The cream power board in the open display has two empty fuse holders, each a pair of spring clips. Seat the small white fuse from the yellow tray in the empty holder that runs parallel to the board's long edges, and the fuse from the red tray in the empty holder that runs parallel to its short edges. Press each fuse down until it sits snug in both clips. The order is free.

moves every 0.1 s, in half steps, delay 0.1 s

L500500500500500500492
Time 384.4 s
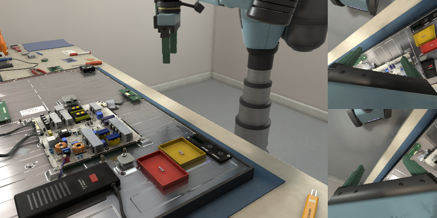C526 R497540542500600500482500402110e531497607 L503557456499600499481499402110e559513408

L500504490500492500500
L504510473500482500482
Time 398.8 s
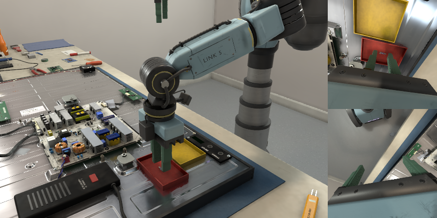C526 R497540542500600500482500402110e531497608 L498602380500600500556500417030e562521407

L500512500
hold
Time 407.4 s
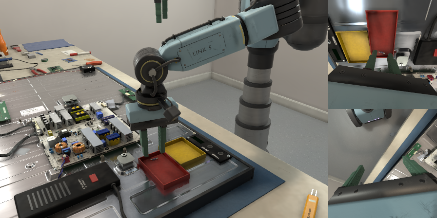C526 R497540542500600500482500402110e531497608 L492598389500600500405500467031e561520407

hold
hold
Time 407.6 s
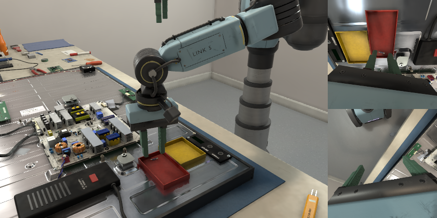C526 R497540542500600500482500402110e531497608 L492598389500600500406500467031e561520407

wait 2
L502508499
L502514499500500500495
L503520501
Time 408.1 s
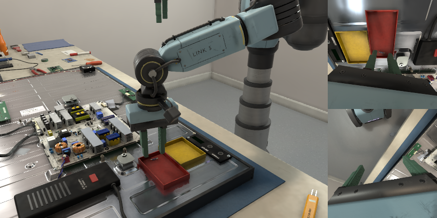C526 R497540542500600500482500402110e531497608 L493599389500600500406500467031e560521407

L501522502
L500518500
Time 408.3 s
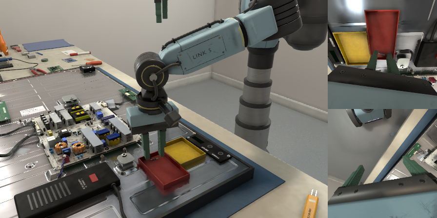C526 R497540542500600500482500402110e531497608 L493601389500600500406500467026e560521408

L500510500
L500506500
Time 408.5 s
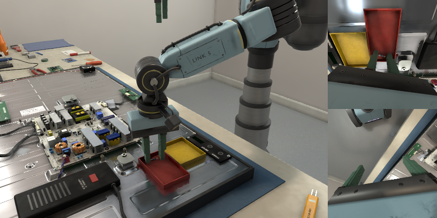C526 R497540542500600500482500402110e531497608 L493603389500600500405500467026e559521408

hold
hold
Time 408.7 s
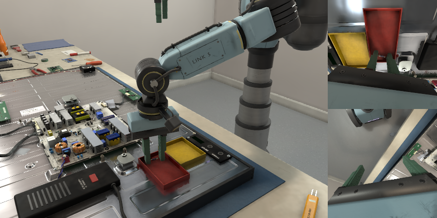C526 R497540542500600500482500402110e531497608 L493604389500600500405500467026e559521408

L500500500500500500491
hold
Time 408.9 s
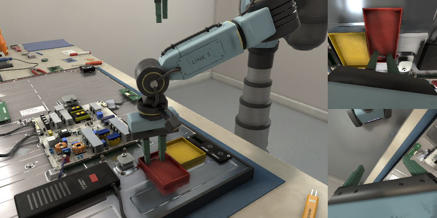C526 R497540542500600500482500402110e531497608 L493604389500600500405500467026e559521408

hold
hold
